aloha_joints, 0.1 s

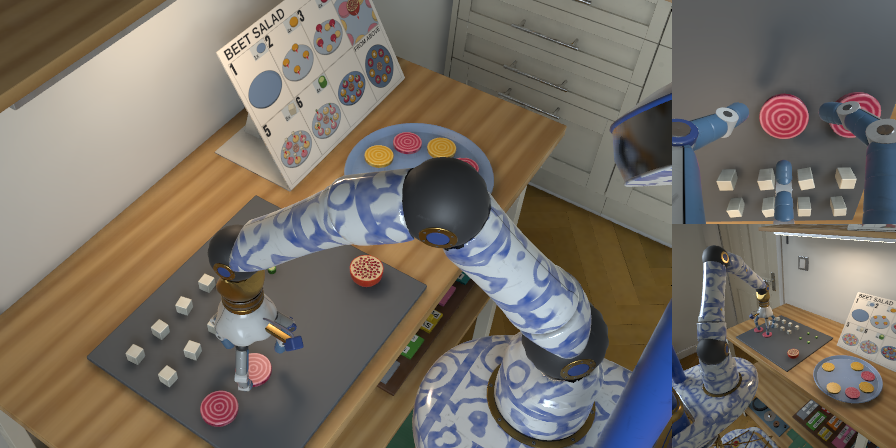R joints -44 29 -24 107 15 48 -46, 460 187 54, -1 0 -100, 52 85 0, 75, tips 0 -45 146, 39 22 146, -40 23 147. Torso joints 519. Base. Camera -30 672 1127, 38 -55 -75, -82 -57 0
[-0.763, 0.502, -0.412, 1.868, 0.267, 0.832, -0.807, 0.53, 0.000, -0.045, 0.146, 0.039, 0.022, 0.146, -0.040, 0.023, 0.147, 0.519, 0.000, 0.000, 0.000]

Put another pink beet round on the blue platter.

[-0.743, 0.544, -0.389, 1.885, 0.288, 0.773, -0.827, 0.41, 0.000, -0.035, 0.147, 0.031, 0.017, 0.147, -0.030, 0.018, 0.147, 0.519, 0.000, 0.000, -0.001]
